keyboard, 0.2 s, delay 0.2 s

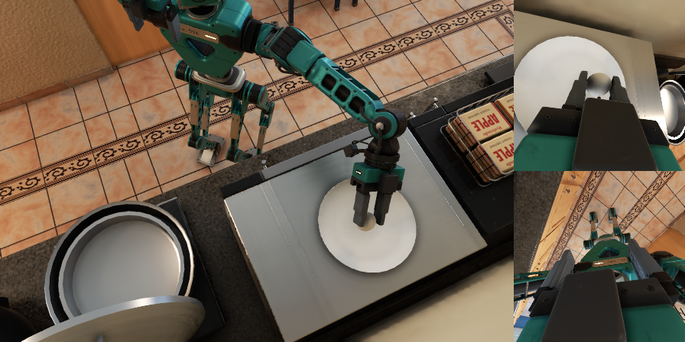R -247 698 665, 0 100 0, -93 0 36, 94. L 243 773 204, -9 64 -77, -94 -31 -14, 40. Camera 1072, 0 93 38, 100 0 0

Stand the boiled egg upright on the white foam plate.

L> d1 x3
